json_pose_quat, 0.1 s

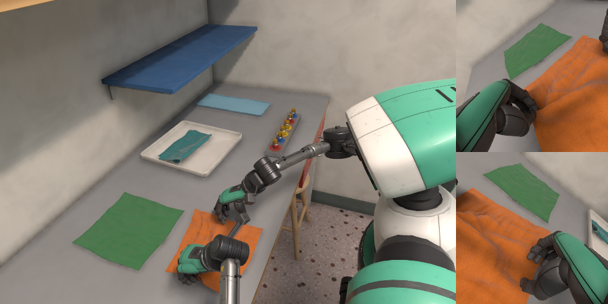R 513 -107 28, -2 9 -100, 100 4 -1, 34, tips 15 23 125, 21 71 126, 4 72 126, -13 71 122, -27 73 109. L 515 91 35, 4 -11 -99, -100 8 -5, 0, tips 15 -52 119, 22 -59 125, 4 -56 125, -12 -52 122, -28 -54 109. Base. Camera 213 526 760, 35 -75 -56, -92 -40 -5
{"right": {"position": [0.513, -0.107, 0.028], "rotation": [0.036, -0.691, -0.722, -0.026], "gripper": 0.034, "thumb": [0.015, 0.023, 0.125], "index": [0.021, 0.071, 0.126], "middle": [0.004, 0.072, 0.126], "ring": [-0.013, 0.071, 0.122], "little": [-0.027, 0.073, 0.109]}, "left": {"position": [0.515, 0.091, 0.035], "rotation": [0.024, 0.677, -0.733, 0.056], "gripper": 0.000, "thumb": [0.015, -0.052, 0.119], "index": [0.022, -0.059, 0.125], "middle": [0.004, -0.056, 0.125], "ring": [-0.012, -0.052, 0.122], "little": [-0.028, -0.054, 0.109]}, "base": [0.000, 0.000, 0.000]}

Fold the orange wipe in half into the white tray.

{"right": {"position": [0.512, -0.107, 0.029], "rotation": [0.029, -0.691, -0.722, -0.022], "gripper": 0.037, "thumb": [0.016, 0.023, 0.125], "index": [0.021, 0.071, 0.125], "ring": [-0.013, 0.071, 0.121], "little": [-0.027, 0.074, 0.109]}, "left": {"position": [0.515, 0.090, 0.035], "thumb": [0.022, -0.086, 0.092], "index": [0.019, -0.030, 0.110], "middle": [0.005, -0.042, 0.118], "little": [-0.028, -0.055, 0.109]}}
